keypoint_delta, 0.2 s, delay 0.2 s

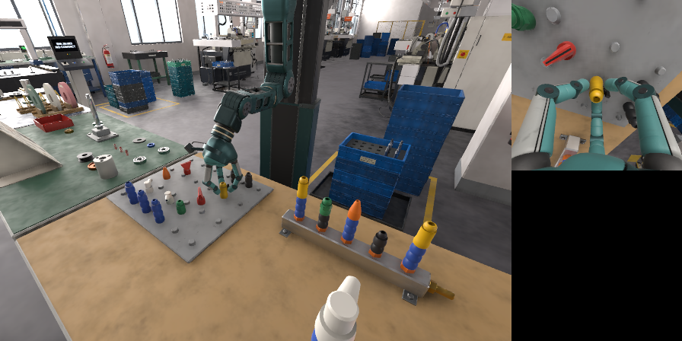R -101 400 565, 0 100 0, 68 0 74, 28, tips 0 -22 152, 20 11 152, -19 11 152. Base. Camera 438, 0 52 85, 100 1 0

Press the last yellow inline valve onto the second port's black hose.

R500500500516500517484500483t500508500i494497500m506496500
